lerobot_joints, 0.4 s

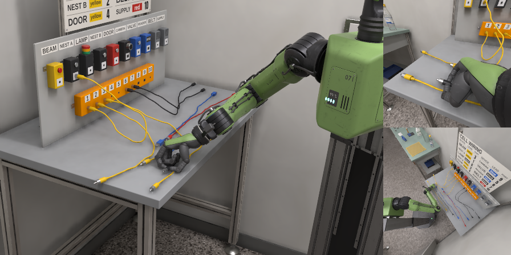R joints -26 50 131 -67 107, 411 -344 -5, 46 22 -86, 52 -85 6, 0, tips 19 36 104, 18 59 107, 6 43 66, -10 41 58. Torso joints 674. Base. Camera 1097 658 676, -56 -73 -40, -81 59 6
{"j1.pos": -26.1, "j2.pos": 50.0, "j3.pos": 130.7, "j4.pos": -66.8, "j5.pos": 106.8, "grip.pos": 0, "thumb_x.pos": 19.0, "thumb_y.pos": 36.4, "thumb_z.pos": 104.4, "index_x.pos": 18.3, "index_y.pos": 58.7, "index_z.pos": 107.0, "middle_x.pos": 6.3, "middle_y.pos": 43.5, "middle_z.pos": 66.1, "ring_x.pos": -9.8, "ring_y.pos": 40.6, "ring_z.pos": 58.3, "t1.pos": 673.6, "forward.pos": 0.0, "left.pos": 0.0, "turn_left.pos": 0.0}

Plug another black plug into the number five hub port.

{"j1.pos": -25.9, "j2.pos": 52.3, "j3.pos": 132.8, "j4.pos": -69.5, "j5.pos": 108.4, "grip.pos": 0, "thumb_x.pos": 19.9, "thumb_y.pos": 53.2, "thumb_z.pos": 95.3, "index_x.pos": 22.1, "index_y.pos": 42.2, "index_z.pos": 97.5, "middle_x.pos": 6.3, "middle_y.pos": 44.5, "middle_z.pos": 63.1, "ring_x.pos": -9.8, "ring_y.pos": 41.3, "ring_z.pos": 57.0, "t1.pos": 673.4, "forward.pos": 0.0, "left.pos": 0.0, "turn_left.pos": 0.0}
